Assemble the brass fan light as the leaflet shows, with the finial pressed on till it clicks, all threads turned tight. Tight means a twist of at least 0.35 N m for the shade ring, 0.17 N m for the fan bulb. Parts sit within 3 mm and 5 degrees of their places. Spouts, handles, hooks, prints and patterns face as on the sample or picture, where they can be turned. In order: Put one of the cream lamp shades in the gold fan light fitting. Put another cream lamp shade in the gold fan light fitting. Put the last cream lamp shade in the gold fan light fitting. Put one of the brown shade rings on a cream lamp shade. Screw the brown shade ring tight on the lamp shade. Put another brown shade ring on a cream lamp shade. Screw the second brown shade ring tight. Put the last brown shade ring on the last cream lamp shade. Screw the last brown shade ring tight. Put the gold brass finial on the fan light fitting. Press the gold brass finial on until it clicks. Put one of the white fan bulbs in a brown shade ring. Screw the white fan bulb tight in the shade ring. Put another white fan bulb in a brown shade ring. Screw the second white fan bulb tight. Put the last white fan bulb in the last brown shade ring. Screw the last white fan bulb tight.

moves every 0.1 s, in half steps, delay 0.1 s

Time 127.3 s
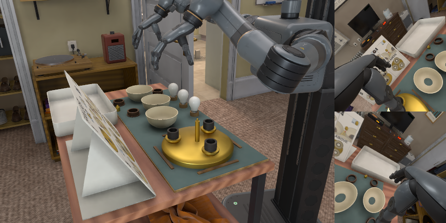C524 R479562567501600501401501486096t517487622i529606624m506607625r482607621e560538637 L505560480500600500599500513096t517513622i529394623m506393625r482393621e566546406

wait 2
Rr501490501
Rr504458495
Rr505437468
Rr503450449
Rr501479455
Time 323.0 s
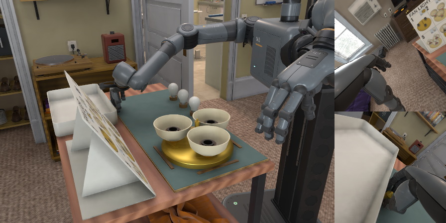C524 R442622537496600509462490592030t517524623i526571624m506571624r487540566e521553567 L557560368500600500588500548096t517513622i529394623m506393625r482393621e639574399

Rt500503500i500498500m500497500
Rt500506500i500496500m500495500
Rm500495500
Rt500504500i500496500m500495500
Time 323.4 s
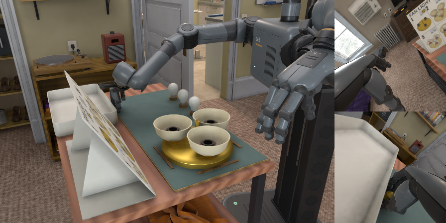C524 R442622537496600509462490592027t517526624i526570624m506569624r487540567e521553567 L557560368500600500588500548096t517513622i529394623m506393625r482393621e639574399

Rt500504500i500496500m500495500
Ri500496500m500495500
Rt500504500i500496500m500495500
Rt500504500i500496500m500495500
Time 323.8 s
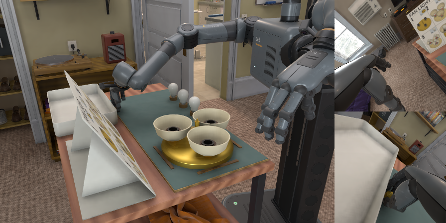C524 R442622537496600509462490592018t517530624i525565624m506563625r487540567e521553567 L557560368500600500588500548096t517513622i529394623m506393625r482393621e639574399

Rt500502500i500496500m500495500
Rt500499500i500496501m500500499
Ri500496500m500501499
Ri499494500
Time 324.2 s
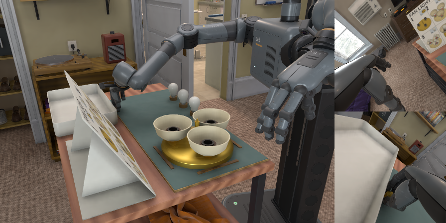C524 R442622537496600509462490592015t517529624i525561625m506561625r487540567e521553567 L557560368500600500588500548096t517513622i529394623m506393625r482393621e639574399

Rt501511497i500496498m500494498r500500499
Rt502520494i499493497m500491497r500500497
Rt501515496i500496498m500494498
Rt501515496i500494498m500493498r500500497
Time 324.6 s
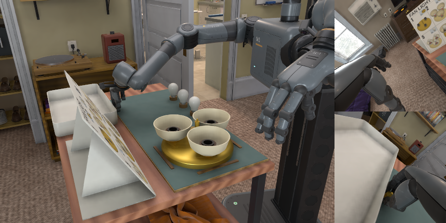C524 R442622537496600509462490592011t517532623i525560625m506560624r487540565e521553567 L557560368500600500588500548096t517513622i529394623m506393625r482393621e639574399

R502498500t501517495i499492497m500492497r500500497
R502480500500498500500t502519494i499491497m500491496r500500497
R507460495500494500500r500500497e499468518
R532448480500486500500m500490496r500500497e501450537
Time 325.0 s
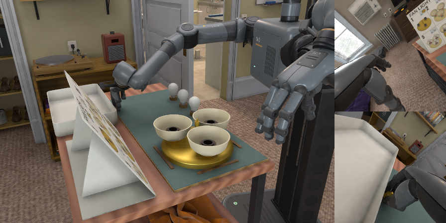C524 R442619537496600509461490592011t517532624i525560624m506560624r487540561e521550569 L557560368500600500588500548096t517513622i529394623m506393625r482393621e639574399

R560450463500476500500t502520493e501446545
R577456452500468500500t502521492i499490496m500489495r500501498
R584464445500464500500t503523491i499489495m500488494
R585472441500462498500t503525490i499488495m500487494r500501499
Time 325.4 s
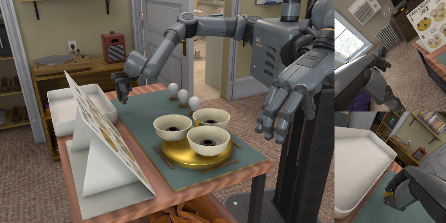C524 R455609529494600508445490583010t517532623i525559624m506560624r487541558e521540578 L557559368500600500588500548096t517513622i529394623m506393625r482393621e639574399

R581478440500462498500r500501499
R577478440500462500500i499488496r500501499
R573480441500462500500r500501499e504476499
R569480440500462498500e505476497
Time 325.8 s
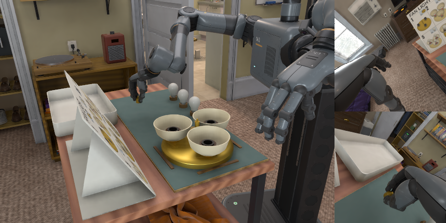C524 R472604516492599506424490564010t517533623i525560624m506560624r487542557e522535581 L557560368500600500588500548096t517513622i529394623m506393625r482393621e639574399

R567480440500462498500e503480493
R565480439500462498500e502486490
R563482441500462500500e502486488
R563482439500460500500e503484486
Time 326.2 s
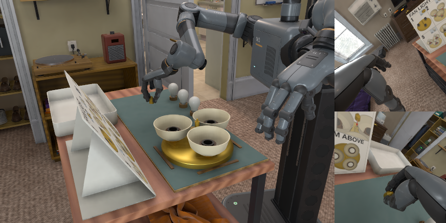C524 R486600503491600504409490540010t517533623i525560624m506560624r486542556e523531578 L557559368500600500588500548096t517513622i529394623m506393625r482393621e639574399

R562480435500460500500
R560480432498462498500
R558482432500462498500
R559480430500462500500
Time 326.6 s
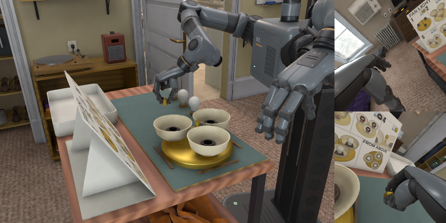C524 R499596489491600501401490512010t517533623i525560624m506560624r486542556e523529573 L557560368500600500588500548096t517513622i529394623m506393625r482393621e639574399

R559480426500462500500e505484462
R560478420498462500500
R559478418498462500500
R557482419500466500500
